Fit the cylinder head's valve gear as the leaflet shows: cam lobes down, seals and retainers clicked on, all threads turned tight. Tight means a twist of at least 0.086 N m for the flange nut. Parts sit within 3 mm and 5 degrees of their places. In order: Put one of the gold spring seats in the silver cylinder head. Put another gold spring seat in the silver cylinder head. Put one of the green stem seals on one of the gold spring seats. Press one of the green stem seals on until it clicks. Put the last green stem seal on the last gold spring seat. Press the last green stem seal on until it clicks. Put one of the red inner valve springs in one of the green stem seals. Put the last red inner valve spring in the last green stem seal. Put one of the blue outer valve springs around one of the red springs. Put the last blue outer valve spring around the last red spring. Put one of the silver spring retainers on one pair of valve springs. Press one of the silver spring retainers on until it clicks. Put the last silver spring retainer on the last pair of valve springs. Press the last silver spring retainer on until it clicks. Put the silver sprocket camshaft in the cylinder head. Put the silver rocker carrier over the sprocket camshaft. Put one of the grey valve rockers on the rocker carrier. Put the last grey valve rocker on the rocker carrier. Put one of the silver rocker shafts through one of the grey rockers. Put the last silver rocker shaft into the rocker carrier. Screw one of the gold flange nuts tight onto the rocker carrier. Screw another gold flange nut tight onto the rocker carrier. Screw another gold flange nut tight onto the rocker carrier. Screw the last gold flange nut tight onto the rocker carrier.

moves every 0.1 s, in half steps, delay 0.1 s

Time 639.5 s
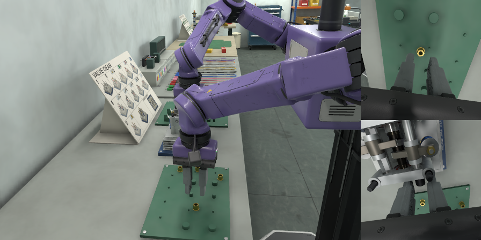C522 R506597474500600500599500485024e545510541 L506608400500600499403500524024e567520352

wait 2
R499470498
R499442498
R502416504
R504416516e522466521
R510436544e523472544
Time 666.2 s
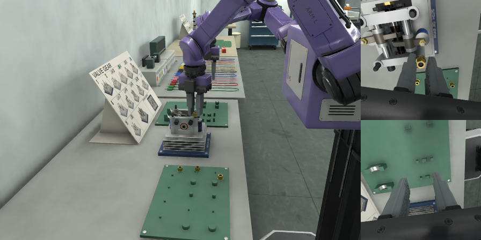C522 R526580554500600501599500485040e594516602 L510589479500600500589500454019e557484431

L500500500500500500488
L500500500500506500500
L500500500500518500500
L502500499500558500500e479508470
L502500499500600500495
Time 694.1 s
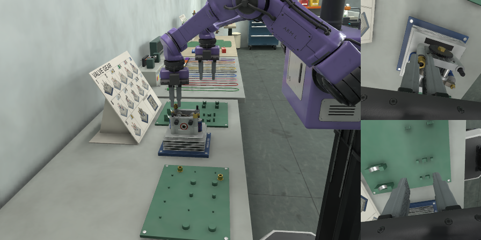C522 R526580554500600501599500485040e594516602 L494589499500600500600500498012e545499442

L500502500498534501500
L500502500498572501500
L502502499500610500500e472516469
L502502499500632500500
L502502499500642500500e461528458
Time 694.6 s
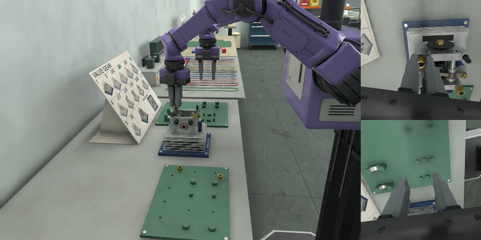C522 R526580554500600501599500485040e594516602 L494589499499600500589501454012e543501439

L502502499499646498500
L502502499499646498500
L502502499499648498500e465540463
L502502499500648500500
L502502499499648498500e467548468
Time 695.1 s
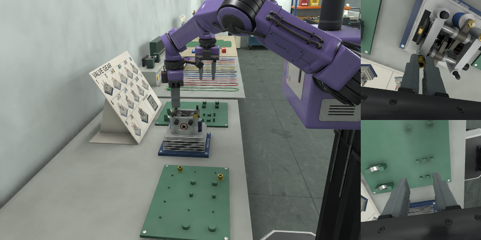C522 R526580554500600500599500485040e594516602 L494589499499600500499500400012e535507431

L502502499499646498500
L502502499499646498500
L502502499500648500500e475548478
L501502497500648500500
L501502497500648500500e478552479
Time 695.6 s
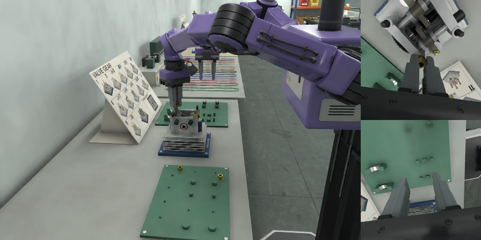C522 R526580554500600501599500485040e594516602 L494589499500600500409500458012e529516425

L501502497500646500500
L501502497500646500500e484548487
L501502497500648500500
L501502497500648500500e487550490
L501502497500648500500
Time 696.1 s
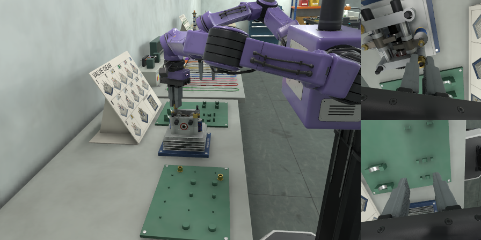C522 R526580554500600500599500485040e594516602 L494589499500600500423500563012e525526422

L501502497500648500500e490554496
L499502498500648500500
L499502498500646500500e495550498
L499502498500646500500
L499502498500648500500e497548503
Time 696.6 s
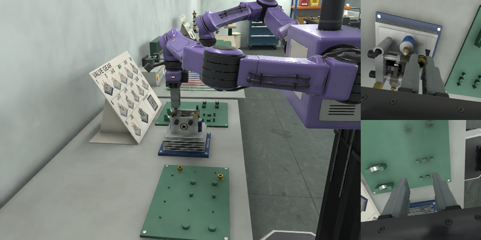C522 R526580554500600501599500485040e594516602 L494589499500600500523500597012e523537421

L499502498500648500500
L499502498500648500500e500550506
L499502498500646500500
L500502500500646500500e505552507
L500502500500638500500
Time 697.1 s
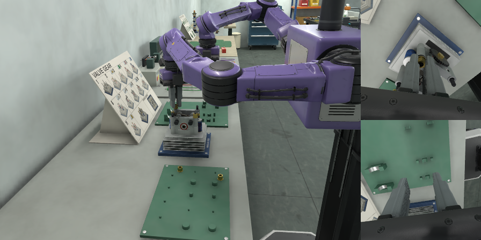C522 R526580554500600501599500485040e594516602 L494589499500600500598500521012e523547422

L500502500500598500500
hold
L500502500500516500500
hold
hold
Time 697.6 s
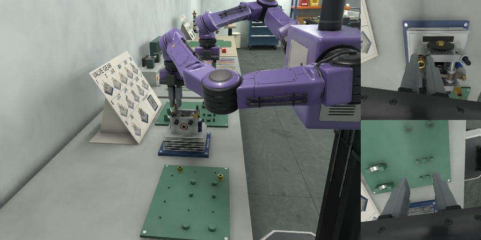C522 R526580554500600501599500485040e594516602 L494589499500600500595500467012e524552423

L500502500500494500510
L500502500500482500507
L500502500500442500500e498488496
L502498499500398500500
L502498499500368500500e497464488
